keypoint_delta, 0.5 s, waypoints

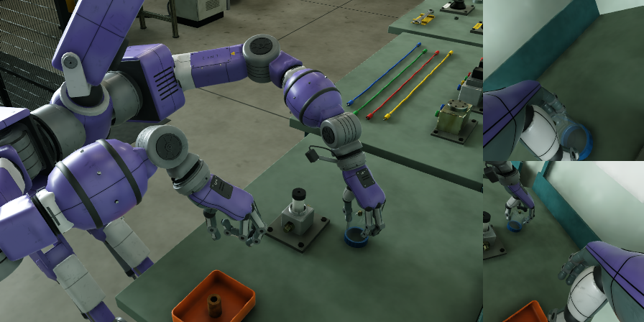R -30 588 600, 0 100 0, 99 0 -15, 46, tips 15 16 125, 24 77 125, 6 78 125, -10 40 66. L 248 732 772, 0 100 0, -53 0 85, 43, tips 15 -17 124, 24 -75 125, 6 -75 125, -10 -40 63. Base. Camera 780, -2 58 82, 100 3 0

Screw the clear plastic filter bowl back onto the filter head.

R500500500t500499500i500500500r500500500 L500475500508500487492500513t501479495i499511498m500512497r500500495
